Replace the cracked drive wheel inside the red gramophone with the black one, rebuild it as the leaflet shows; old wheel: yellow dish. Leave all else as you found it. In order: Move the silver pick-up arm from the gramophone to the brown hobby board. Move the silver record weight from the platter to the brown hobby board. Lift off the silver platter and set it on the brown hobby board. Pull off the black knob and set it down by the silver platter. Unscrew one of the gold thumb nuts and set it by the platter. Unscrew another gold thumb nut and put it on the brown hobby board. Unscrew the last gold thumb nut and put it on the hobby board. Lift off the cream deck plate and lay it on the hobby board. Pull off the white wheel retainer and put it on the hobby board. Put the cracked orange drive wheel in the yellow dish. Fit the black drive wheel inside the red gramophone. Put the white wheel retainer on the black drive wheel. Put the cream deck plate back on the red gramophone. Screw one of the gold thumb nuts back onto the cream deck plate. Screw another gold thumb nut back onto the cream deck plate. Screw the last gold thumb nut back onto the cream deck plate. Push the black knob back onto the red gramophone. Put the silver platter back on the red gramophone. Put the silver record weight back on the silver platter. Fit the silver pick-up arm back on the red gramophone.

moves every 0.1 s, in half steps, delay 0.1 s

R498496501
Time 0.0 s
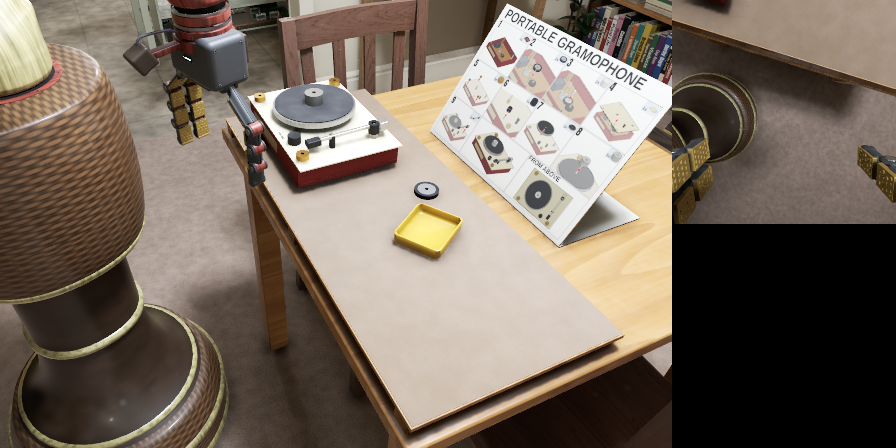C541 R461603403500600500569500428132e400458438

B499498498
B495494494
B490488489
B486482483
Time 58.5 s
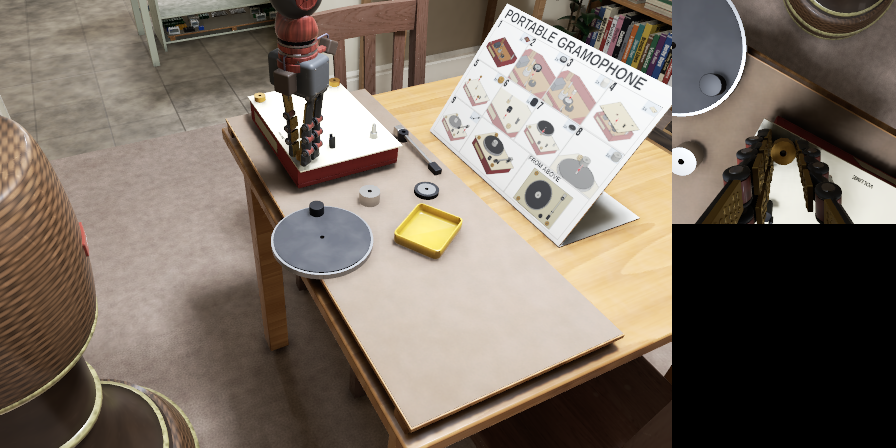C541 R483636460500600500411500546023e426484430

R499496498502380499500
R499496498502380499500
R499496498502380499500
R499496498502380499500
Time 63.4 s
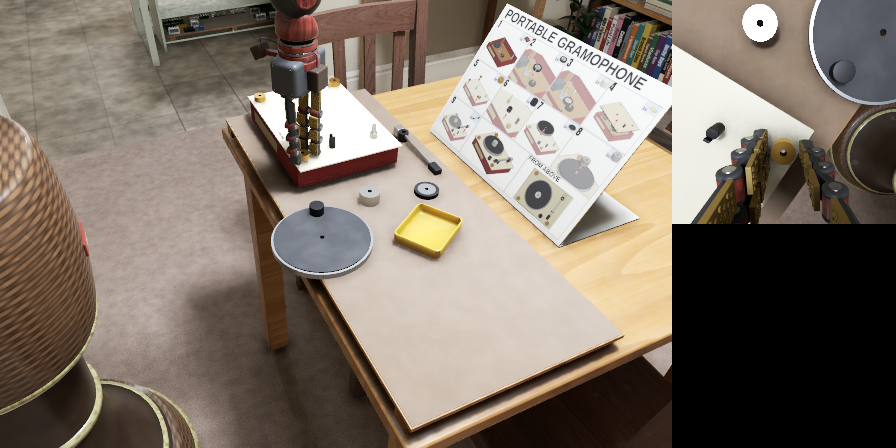C541 R483636460500600500431500428031e426484430

R499498498500620500500
R499498498500620500500
R498496499500620500500
R499496498500620500500
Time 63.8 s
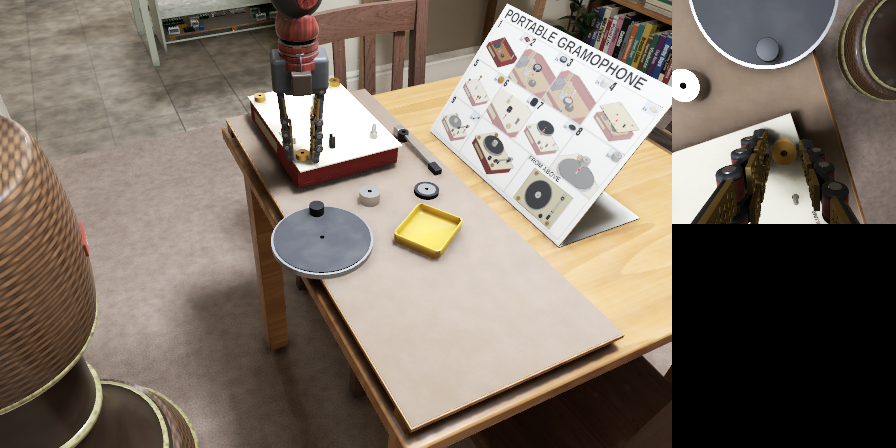C541 R483636460500600500400500496031e426484430

R499496498500620500500
R499496498500612500488
R499496498499570498500
R499496496499526498500
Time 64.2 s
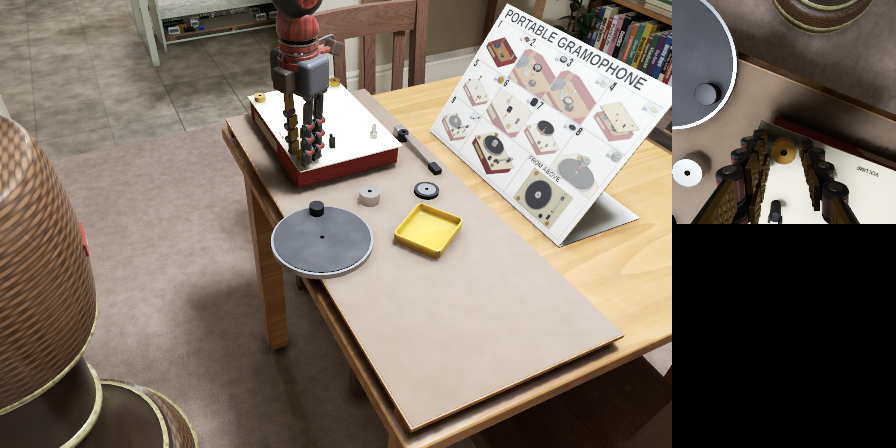C541 R483636460499600500429500571031e426484430

hold
hold
R499498498
hold
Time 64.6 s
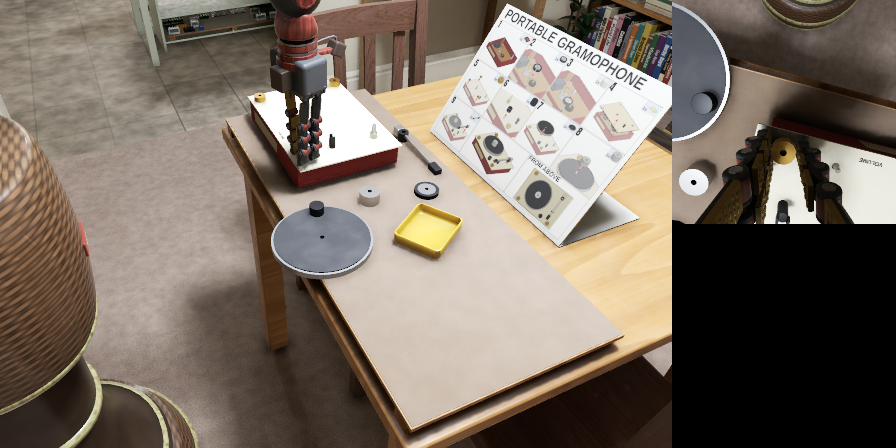C541 R483636460500600500433500574023e426484430

hold
R499498498500492500495
R499498498502450499500
R499498498502406499500
R499498496500384500500
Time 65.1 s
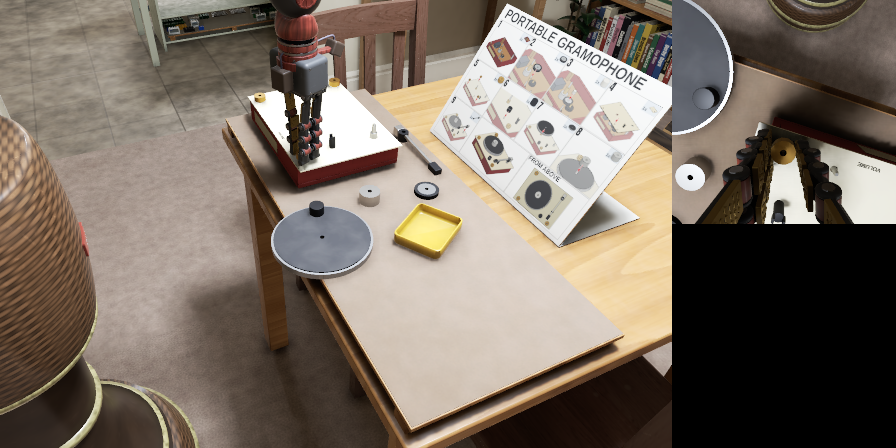C541 R483636460500600500423500563023e426484430

R499498498500380500500
R499498498500380500500
R499498498502380499500
R499498498502380499500
